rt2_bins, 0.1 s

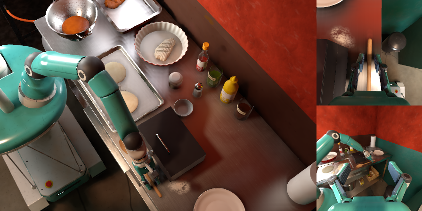R 369 -72 385, 53 84 -10, 85 -53 6, 96. L 678 335 22, 55 0 -84, -1 -100 0, 28. Camera 963 152 1384, -36 26 -89, 56 83 1

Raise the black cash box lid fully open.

0 128 128 128 128 128 128 0 128 127 133 132 128 128 180
